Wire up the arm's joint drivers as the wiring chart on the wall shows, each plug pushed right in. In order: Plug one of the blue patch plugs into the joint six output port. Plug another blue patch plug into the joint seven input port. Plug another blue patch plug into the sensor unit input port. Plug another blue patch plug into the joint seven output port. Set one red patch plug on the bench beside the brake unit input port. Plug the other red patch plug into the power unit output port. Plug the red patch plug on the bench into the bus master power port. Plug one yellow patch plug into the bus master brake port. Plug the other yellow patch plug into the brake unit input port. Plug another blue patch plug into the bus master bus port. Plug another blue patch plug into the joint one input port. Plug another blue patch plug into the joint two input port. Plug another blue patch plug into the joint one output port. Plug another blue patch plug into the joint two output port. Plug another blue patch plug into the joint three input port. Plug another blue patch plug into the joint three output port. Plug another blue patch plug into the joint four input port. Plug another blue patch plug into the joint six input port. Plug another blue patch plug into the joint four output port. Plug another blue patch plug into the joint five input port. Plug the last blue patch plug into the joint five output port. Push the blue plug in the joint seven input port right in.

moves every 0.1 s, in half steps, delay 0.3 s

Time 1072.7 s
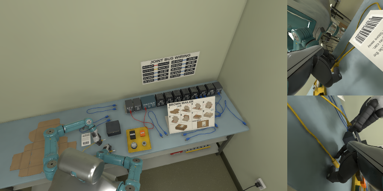C551 R414874400533594506482500598016t517525606i517569607m506543574e473822351 L395857417534594509474500597002t518466606i518442608m507456563e321791398

hold
Ri500495500
Rt501502500i501495500
Rt501501500i501495500
Rt501502500i501495500
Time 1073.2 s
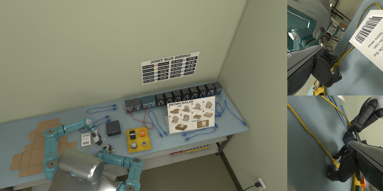C551 R414874400533594506482500598011t517528606i517566608m506543574e473822351 L395858417533594509474500597002t518466606i518442608m507456563e322791398

Rt500503500i500495500
Ri500495500
Rt499503500i500495500
Rt500500499i501498499
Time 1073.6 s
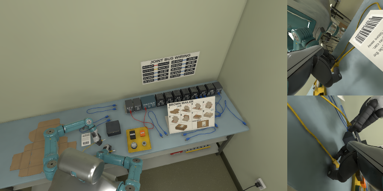C551 R414874400533594506482500598006t518531606i518560608m506543574e473822351 L395858417534594509474500597002t518466606i518442608m507456563e322791398

Rt500505497i501495496m500500498
Rt501509495i502491494m500500497
Rt502511495i502491494m500500497 L500492500
R500496500t501511495i502489494m500500497 L500480500
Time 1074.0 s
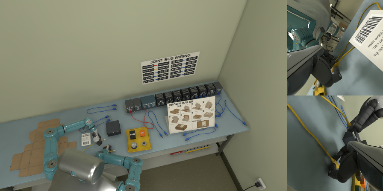C551 R414874400533594506482500598003t517532607i519557608m506543574e473822351 L395858417534594509474500597002t518466606i518442608m507456563e322791398

R500488500m500500497 L500458500
R500482500m500500497 L500434500e489468502
R500476500m500500497 L500410500e488456504
R500472500 L500394500e488452504
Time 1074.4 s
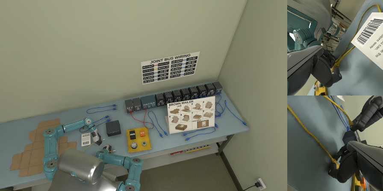C551 R414874400533594506482500598002t518534606i518557608m506543570e473822351 L395855417533594509474500597002t518466606i518442608m507456563e321790398

R500470500m500500497 L500386500i501505497
R500468500 L500384500t500496498i502506496
R504468501500498500500 L504384501500498500500t500495498i502507496
R512468504500496500500m500501498 L512390504500494500500t500494497i502508495m500499500e508454506
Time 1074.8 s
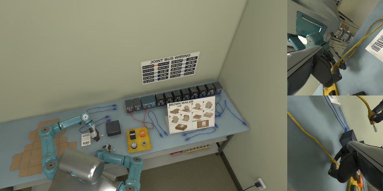C551 R414868400533594506481500598001t518534606i518557608m507543567e474821352 L395834417533594509474500597002t518466606i518442608m507456563e318781399

R529470508500488500500 L526402511499484502500t500493496i501509495
R548470512500478500500 L546416518499472502500t500494497i500508496
R571472518498468499500 L568430526500460500500t500498499i500505498m500500499
R591472523498458499500e621458488 L586442534501448498500
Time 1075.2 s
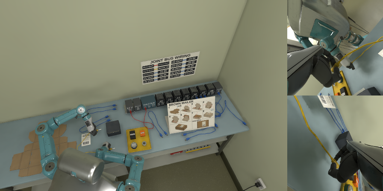C551 R416861400533594507479500598002t518534606i518557608m507544564e476819354 L396810417533594511470499596002t518466606i520442607m507455563e318772399

R606472526500452500500e633446474 L598450538500442500500i501505497e552462517
R617472529500452500500 L604450539500440500500t499496497i501506496e560452516
R612470528499450502500 L606452541501438498500t501493497i501505498
R608470527497450500500 L600452542501438498500t500500502i500499503m500502512
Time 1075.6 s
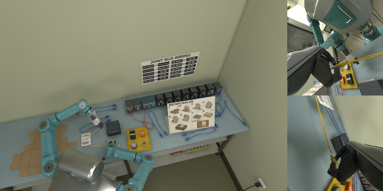C551 R431855405531594515454501589002t520534606i519557607m507544563e494813353 L411796424527594520441500581000t518465606i519445607m507455562e325765402

R599472526500454500500 L593456539501442498500t500498503i500501504
R590476525500458500500 L586462534501448498500
R574480520499468502500 L569470527501458498500t500496501
R542486513499482502500 L537482517503476500500t500495500
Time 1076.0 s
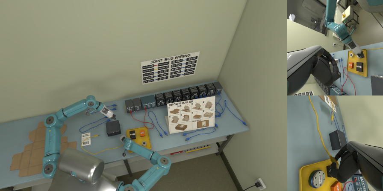C551 R455849411523594524425501566001t518534606i519557607m507544563e519799344 L433785433515594530412500548000t518462605i520448606m507457567e340755405

R514496505500494500500 Lt500496497i500505497m500500499
Lt500498498i500503498m500500497
hold
Lm500500497
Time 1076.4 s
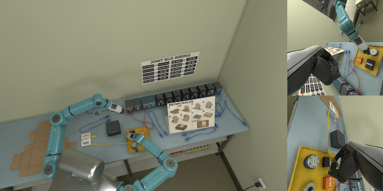C551 R467845415517594528414500551001t519534606i519557607m507544563e528790338 L444780438508594533403499524000t518460607i520448609m507457574e353748405

Lm500500498
R500500500 L491508499499504502500t500501499i500498499m500500499
L480518498498510503500t500509500i499489500m500500502
L462536498497518505500t500512500i498483500m500501503
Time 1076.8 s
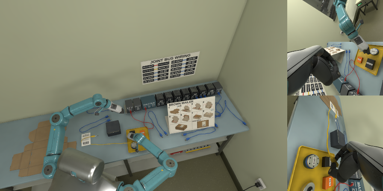C551 R467845415517594528414501551001t519534606i519557607m507544563e528790338 L444780438508594533403500524000t517460606i519449608m507457571e353748405

L446552494495526507500t500513501i498484500m500500502
L430564495495532511500i499491500m500500502
L421572493495536514500m499499502
L418578491495538514500e454540499
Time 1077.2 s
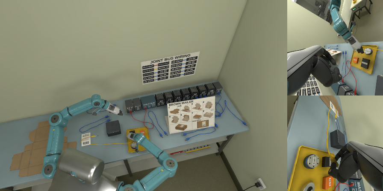C551 R467845415517594528414501551001t519534606i519557607m507544563e528790338 L438785437509595531406498534007t517469606i518437608m507457572e349751406

L416580490495540514500e456538496
L415580492497540515500e460534494
L416578490500540514500
L416580490500540514500
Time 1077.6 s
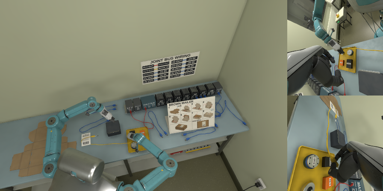C551 R467845415517594528414501551001t519534606i519557607m507544563e528790338 L421801435508596526419491558016t518475607i517431608m506457574e339760406

L418578491501538516500
L418578491501538516500
L416578490502536514500e469522488
L422576489504532512500e468518487
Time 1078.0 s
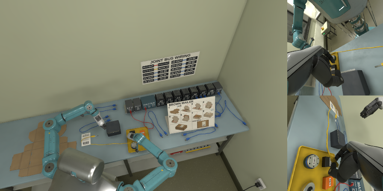C551 R467845415517594528414501551001t519534606i519557607m507544563e528790338 L403819433506597523441484579016t518475607i517431608m506456574e331768405

L428570488503526510500
L440562487501518508500
L454548489501512506500
L470534491
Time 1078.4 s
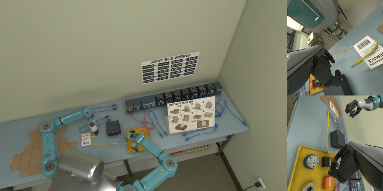C551 R467845415517594528414501551001t519534606i519557607m507544563e528790338 L386835430503597525465478591016t518475607i517431608m506456574e324773402

L482520495
L492510497
hold
hold
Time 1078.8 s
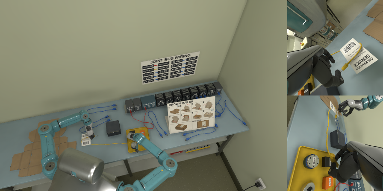C551 R467845415517594528414501551001t519534606i519557607m507544563e528790338 L377844428502597525472476593016t518475607i517431608m506456574e319777399

hold
L499506502497500498500
L496516502492500497500
L494530501485502497500
L494536501482502497500
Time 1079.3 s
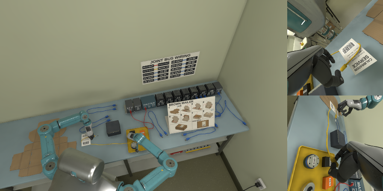C551 R467845415517594528414501551001t519534606i519557607m507544563e528790338 L376845428501597525472476593016t518475607i517431608m506456574e318778399

L496536502487502498500
L496532502492502497500
L497526500
L500520500
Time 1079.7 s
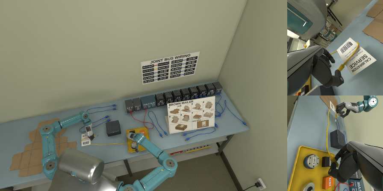C551 R467845415517594528414501551001t519534606i519557607m507544563e528790338 L375851428504599516472486595016t518475607i517431608m506456574e320781400

L500514500
L500510500
hold
hold
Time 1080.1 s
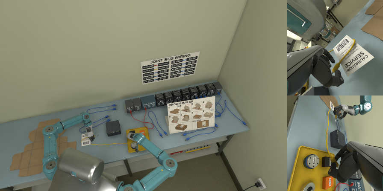C551 R467845415517594528414501551001t519534606i519557607m507544563e528790338 L375857428506599512473490596016t518475607i517431608m506456574e322784400

L500500500
Le502494501
hold
hold
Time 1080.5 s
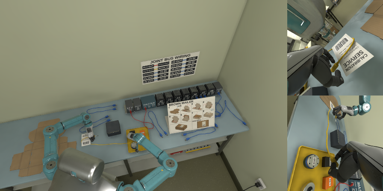C551 R467845415517594528414501551001t519534606i519557607m507544563e528790338 L375858428505599512473490596016t518475607i517431608m506456574e323785400

hold
Lt500497500i500503500
Lt500495500i500505500
hold
Li501505500
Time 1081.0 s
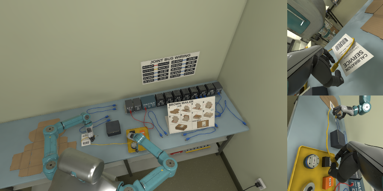C551 R467845415517594528414501551001t519534606i519557607m507544563e528790338 L375858428505599512473490596016t518475607i517431608m506456574e323784400

Li501505500
Lt500499500i501505500
Lt500498500i500505500
Lt500497500i500505500
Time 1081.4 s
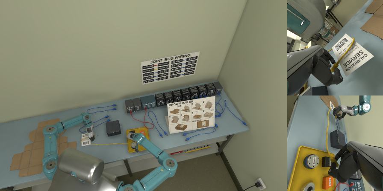C551 R467845415517594528414501551001t519534606i519557607m507544563e528790338 L375858428505599512473490596008t518470607i518436608m506457574e323784400

Lt500496500i500505500
Lt500499499i500501499
Lt501497497i501504497m500500499
Lt501493495i502508494m501500497
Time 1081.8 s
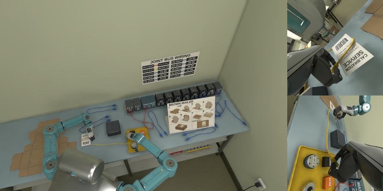C551 R467845415517594528414501551001t519534606i519557607m507544563e528790338 L375858428505599512473490596004t517468607i518441609m506457574e323784400

R498500499 Lt501490495i502511494
R491500496500504500500 L497496498500498497500m500500497
R480500491500508500500 L495488494499498494500t501490496i502511495m500500497
R466500483500514500500 L489480487499498487500i502511494m500500497
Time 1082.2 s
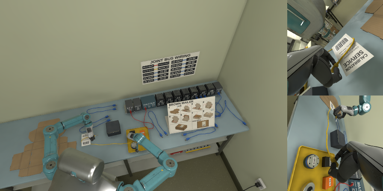C551 R467845415517594528414501551001t519534606i519557607m507544563e528790338 L375858428505599512473490596002t518466605i519443607m506457572e323784400

R451502475500520500500 L484472481500496483500t502490495m500500497
R439504469500526500500 L481468472499492480500m500500497
R431504469502528501500 L482468460498490482500
R433504467502528501500 L483470451499486484500m500500497
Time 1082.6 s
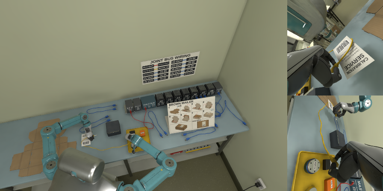C551 R462845412520594527418501558001t518534606i519557607m507544563e527792339 L373855426512599512471492595001t517466606i518443608m507456569e319784399

R434504465500526500500 L484474442499484487500
R435506467500524500500 L485476435498482489500
R439506469500524500500 L486476434499482492500m500499498
R444498472500522500500 L489470439499482492500
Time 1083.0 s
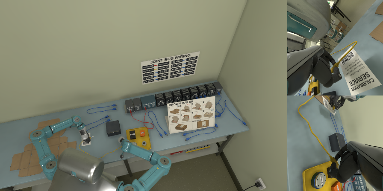C551 R448846405524594523432500573001t518534606i519557608m507544563e520799344 L370848417523596514461496592001t518466606i518443608m507456565e306781390

R453488477500518500500 L495462445499484492500
R467472484500512500500e463496528 L503452458499488494500
R482456495500508500500e476480527 L511440471500490497500
R495440504 L518430481498492499500
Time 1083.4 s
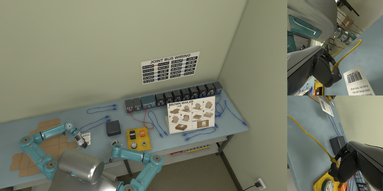C551 R435846398527594518445500583001t518534606i519557608m507544563e508806350 L368842404527595517449499586001t518466606i518443608m507455563e294778378

R503430507 L522422489498494499500
R509426509 L526420491498496499500
R509424509 L526420494500496500500
R509424509 L526418494500494500500
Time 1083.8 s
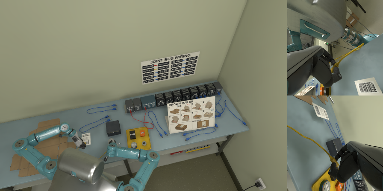C551 R432836397528594517449499586001t518534606i519557608m507544563e502803355 L370828398527594519443500582001t518466606i518443608m507455563e289774371

R507426507 L525420493498494499500e512480518
R507434507 L522428493498496499500e512478518
R507446507 L519440494500496500500
R504462505 L515458496
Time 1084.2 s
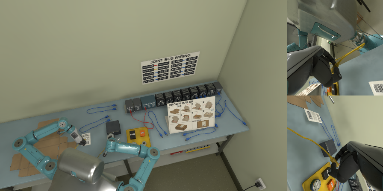C551 R434820399528594517449500586001t518534606i519557608m507544563e502795359 L376811397526594520440500580001t518466606i518443608m507455563e290772373

R502474504 L510472500
R500486503 L504486501
hold
R500500500
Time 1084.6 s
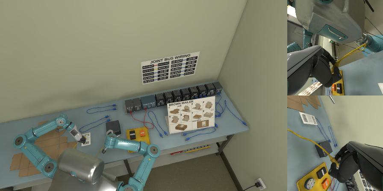C551 R435809400528594517449500586001t518534606i519557608m507544563e502789361 L380799395526594521438500578001t518466606i519443608m507455563e293768377

hold
hold
hold
R509510504 L512494504500492500500
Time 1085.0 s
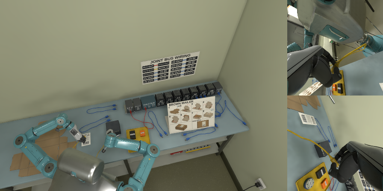C551 R435808401528594517449500586001t518534606i519557608m507544563e501788362 L380798396526594521438500578001t518466606i519443608m507455563e293768377

R520522509 L524488507500484500500
R533532516 L537480514500478500500
R535536520 L543476516500474500500
R533534519 L540480513500476500500
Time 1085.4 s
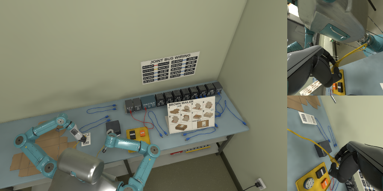C551 R436809401528594517449500586001t518534606i519557608m507544563e502788361 L382797396525594521435500576001t518466606i519443608m507455563e294767378

R525526513 L529484511501482498500
R513514506 L515490506501490498500
hold
R500500500 L500500500
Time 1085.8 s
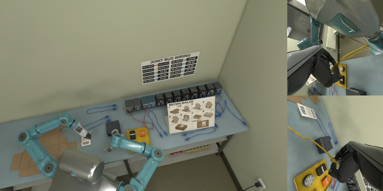C551 R443817405528594517449500586001t518534606i519557608m507544563e508792357 L390793399521595525423500564001t518466606i519443608m507455563e298765383

hold
B501499501
B506494509
B515484523
B526474538
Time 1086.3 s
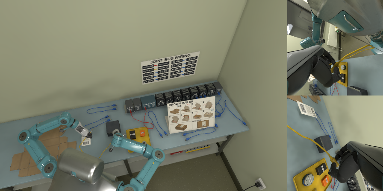C551 R444818405528594517449500586001t518534606i519557608m507544563e509793355 L391792400520594526421500561001t518466606i519443608m507455563e299765384

B535466549
B540462556
B540462556
B536466551
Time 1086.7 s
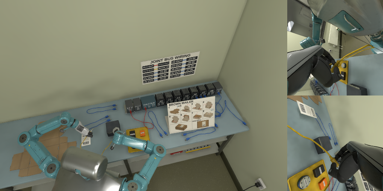C551 R445817411527594519443500582001t518534606i519557608m507544563e514793366 L392792402519594528417500556001t518466606i519443608m507455563e302765380

R498500499 B528473542
L498500499 B519482528
B508492513
Lt501491496i502512493 B504493509
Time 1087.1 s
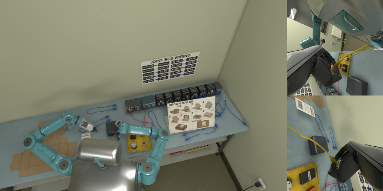C551 R447818429524594523430500572001t518534606i519557608m507544563e522793395 L397792411514594530409500541001t518466606i519443608m507455563e311765374

B508483519
B515469535
B522458548
B526452555
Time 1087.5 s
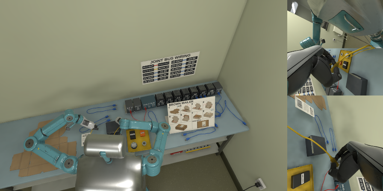C551 R446818434522594525426500567001t518534606i519557608m507544563e523793405 L397792413512594531407500536001t518466606i520443608m507455563e314765371

Lt504491496 B527451557
B525454553
B520462545
Lt505490495i496511492 B514473532
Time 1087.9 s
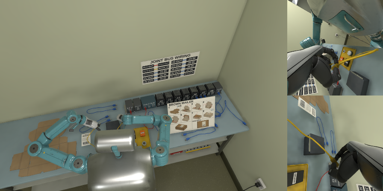C551 R448818443519594527418500557001t518534606i519557608m507544563e528793424 L402792415507594533403500523000t516466606i526445608m507455563e325765362

B507486516
hold
Lt502490495i502510493
hold
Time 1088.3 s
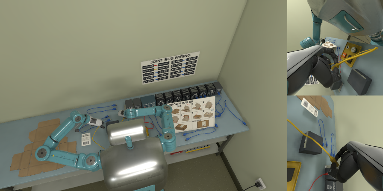C551 R449818452514594530411500545001t518534606i519557608m507544563e531793445 L408792418503594533400500509001t517466606i524444608m507455563e339765355

hold
hold
hold
hold
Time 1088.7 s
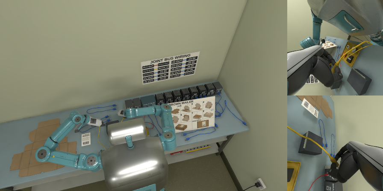C551 R449818452514594530410500544001t518534606i519557608m507544563e531793446 L407792418503594533400500508002t521466606i518444608m507455563e339765355

hold
hold
hold
hold
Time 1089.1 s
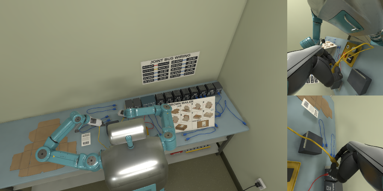C551 R449818452514594530410500544001t518534606i519557608m507544563e531793446 L407792418503594533400500508002t521466606i518444608m507455563e339765355

hold
hold
hold
R506506509499494502500 L504498505500496500500
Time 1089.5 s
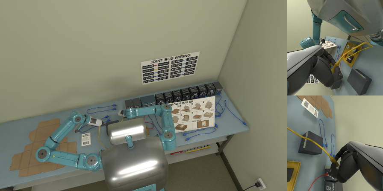C551 R449818452514594530410500544001t518534606i519557608m507544563e531793446 L407792418503594533400500508002t521466606i519444608m507455563e339765355

R511514520497488500500 L510494514500492500500t499490495i502511493
R518528537497480500500 L521486532500484500500
R525542552499470502500 L533478550500474500500
R531560566499462502500 L545470571500464500500
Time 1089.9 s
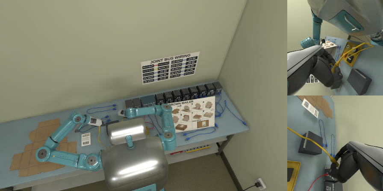C551 R449818453513595530409500542001t518534606i519557608m507544563e532793446 L407792419502594533400500507002t521466606i519444608m507455563e339765355

R534572573500456500500 L554464583500458500500
R535578576502454501500 L557462589501454498500
R535578576503456500500 L559462590503452500500e557444582
R535576569504462501500 L555464585502454501500e561442573
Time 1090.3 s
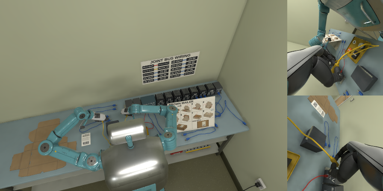C551 R454827463507595530403500523001t518534606i519557608m507544563e544796443 L414788429496594533401500489002t520466606i519444608m507455563e342761366

R533574560504468501500 L549466579503460500500e563452564
R530564548503478500500 L541472566503466500500e556462549
R523550533502486501500 L530478551501474498500
R516534519502492501500 L520486534500482500500
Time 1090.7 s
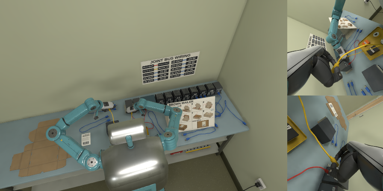C551 R460844479497595532400500491001t518534606i519557608m507544563e551799440 L425780448485594529410499457002t520466606i519444608m507455563e354750384

R510522510 L511490520502490501500
R505510503501500498500 L504496508
L500500503501498498500
R498500499
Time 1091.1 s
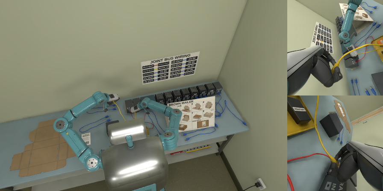C551 R466855487493594533402499479001t518534606i519557608m507544563e551802439 L432775459480595526420500440002t520466606i519444608m507455563e364744393

hold
R500500500
Lt499490496
R504500501 L503500500 B500500501
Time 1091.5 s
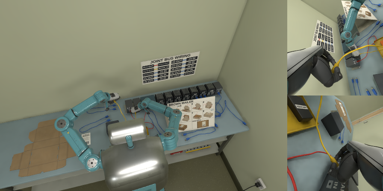C551 R466856487493594533402500479001t518534606i519557608m507544563e550803439 L433775460480594526422500438002t520466606i519444608m507455563e365743394

R512500501500502500500 L510500503500502500500 B500500505
R522500501500504500500 L518500505500506500500 B500500510
R529500501500506500500 L523500509500506500500 B500500514
R533500501500508500500 L527500510500506500500 B500500516
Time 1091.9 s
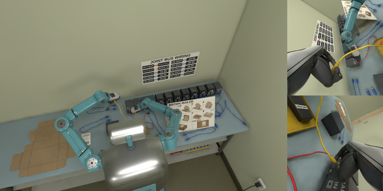C551 R466856487493594533402500479001t518534606i519557608m507544563e551803439 L433775460480594526422500438002t519466606i519444608m507455563e365743394

R535500503500508500500 L529498508500508500500 B500500517
R532500500500506500500 L526498508500506500500 B500500516
R524500500498504499500 L520500507500504500500 B500500512
R513500502 L511500505 B500500507
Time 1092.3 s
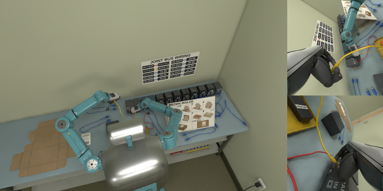C551 R466856487493594533402500480001t518534606i519557608m507544563e552803440 L433775460479594526422500438002t519466607i519444608m507455563e367743392

R504500501 L504500501500502500500
hold
hold
hold
